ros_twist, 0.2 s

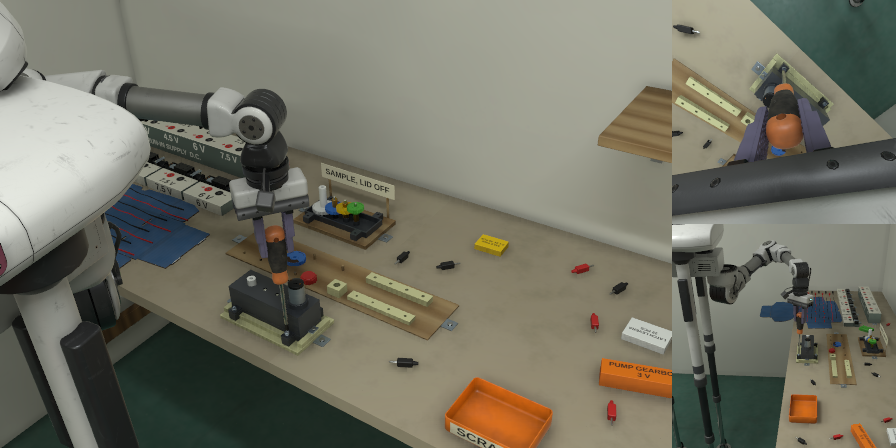R 574 -73 207, 0 -1 -100, -71 70 0, 31. Camera -229 -677 892, 72 44 -55, 49 -87 -6

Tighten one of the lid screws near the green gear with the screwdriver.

twist: {linear: {x: -0.003, y: -0.002, z: -0.018}, angular: {x: 0.01, y: 0.01, z: -0.24}}
gripper: {position: 0.022}
